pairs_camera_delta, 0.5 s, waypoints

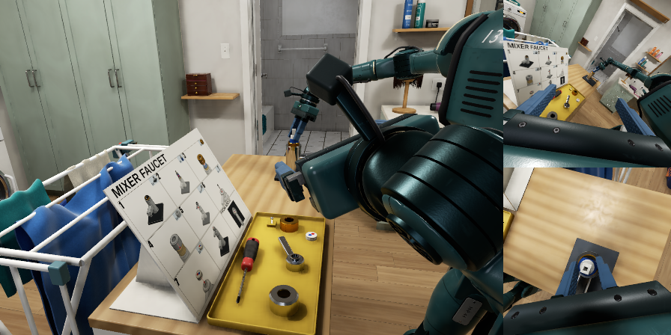R 154 -115 1279, -37 91 20, -32 -32 89, 33. L 91 -19 394, -10 -17 98, 92 -40 2, 110. Base. Camera 508, -3 -93 -36

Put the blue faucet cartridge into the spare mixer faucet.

R: position x=+0 y=+7 z=+3 grip=-33 | base forward=+0 left=+0 turn_left=+0.0
